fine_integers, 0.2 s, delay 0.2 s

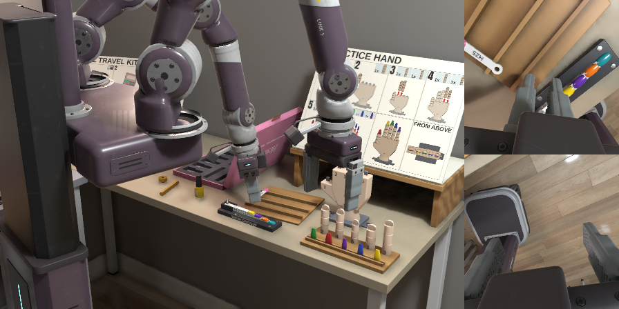R 284 -385 1012, 0 0 -100, 0 -100 0, 94. L 407 -12 832, 15 -11 -98, -62 -78 -1, 18. Base. Camera -478 -1083 1494, 56 74 -37, 80 -61 -1
28405,-38460,101179,-31393,-5,39,9400,40661,-1199,83220,29042,-10182,2705,1811,0,0,0

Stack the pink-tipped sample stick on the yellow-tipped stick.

28371,-38503,101172,-31405,0,34,9400,45355,1045,82911,30946,1842,6767,1811,-7,1,-3
